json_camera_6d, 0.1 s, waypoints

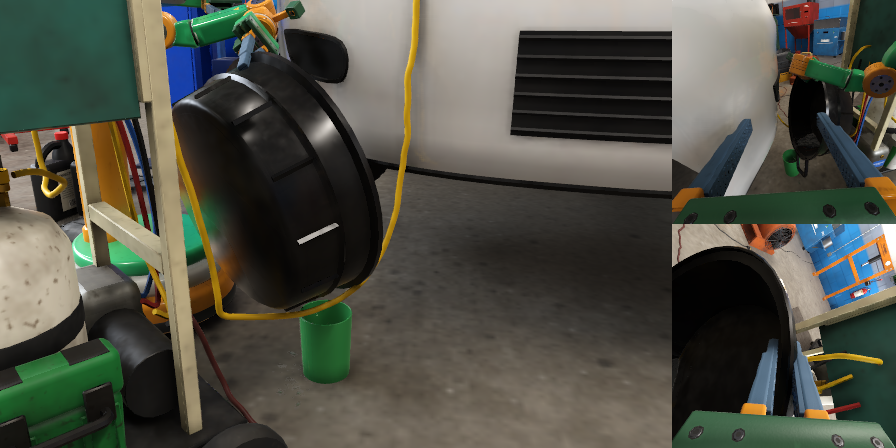R -143 -253 949, -1 67 -74, -57 -61 -55, 14. L -227 -492 1367, 47 47 -75, -88 15 -45, 80. Camera 720, 0 -94 -34
{"right": {"position": [-0.143, -0.253, 0.949], "rotation": [0.822, -0.418, -0.387, -0.569, -0.611, -0.550], "gripper": 0.014}, "left": {"position": [-0.227, -0.492, 1.367], "rotation": [0.092, -0.872, -0.481, -0.880, 0.155, -0.449], "gripper": 0.080}}

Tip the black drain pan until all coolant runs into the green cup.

{"right": {"position": [-0.139, -0.256, 0.947], "rotation": [0.830, -0.427, -0.358, -0.557, -0.614, -0.559], "gripper": 0.000}, "left": {"position": [-0.226, -0.492, 1.366], "rotation": [0.085, -0.871, -0.484, -0.885, 0.158, -0.439], "gripper": 0.080}}
